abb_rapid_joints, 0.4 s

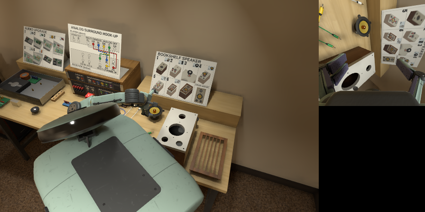R joints 11 97 51 127 -78 -97 -156, 363 -455 1088, 20 -68 -71, 27 -65 71, 120. Torso joints 608. Base. Camera -356 111 1921, 56 -47 -68, -64 -77 1
MoveAbsJ [11.2,97.2,51.0,127.4,-78.3,-97.5,-156.2], vmax, fine, tool0;
g_MoveTo 119.9;
Set_torso [607.5];
Set_base [0.0,0.0,0.0];

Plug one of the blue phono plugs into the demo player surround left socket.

MoveAbsJ [11.4,97.4,51.1,127.3,-78.2,-97.6,-156.3], vmax, fine, tool0;
g_MoveTo 120.0;
Set_base [75.3,60.6,0.1];
